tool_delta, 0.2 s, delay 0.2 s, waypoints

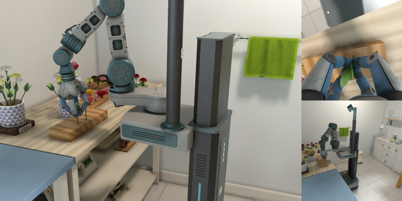R -322 487 1309, 12 99 9, -99 13 -11, 0, tips 0 -11 154, 11 0 154, 0 6 155, -11 0 154. Base. Camera 1385, 0 31 95, 100 -1 0

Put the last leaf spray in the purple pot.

R497495460499500501500t500519488i470500478m500468472r530500476 B500500500
